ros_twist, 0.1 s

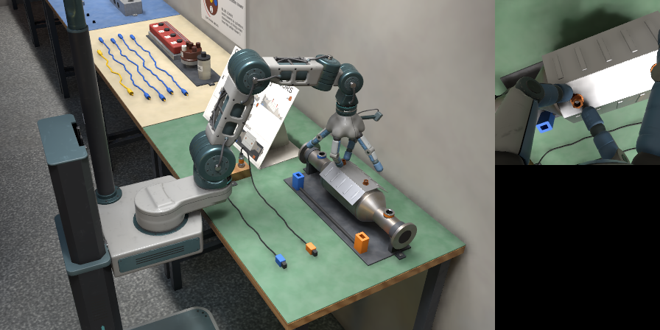R 618 -61 156, 2 -5 -100, -87 -49 0, 23, tips 0 -21 157, 117 0 144, 0 21 157, -118 0 143. Base. Camera -209 -1246 1118, 33 75 -57, 92 -40 0

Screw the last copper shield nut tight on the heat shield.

twist: {linear: {x: 0.004, y: -0.005, z: -0.001}, angular: {x: 0.09, y: 0.10, z: 2.01}}
gripper: {position: 0.023}
thumb: {thumb_x: 0.000, thumb_y: 0.000, thumb_z: 0.000}
index: {index_x: 0.000, index_y: 0.000, index_z: 0.000}
middle: {middle_x: 0.000, middle_y: 0.000, middle_z: 0.000}
ring: {ring_x: 0.000, ring_y: 0.000, ring_z: 0.000}
cmd_vel: {linear: {x: 0.000, y: 0.000}, angular: {z: 0.00}}
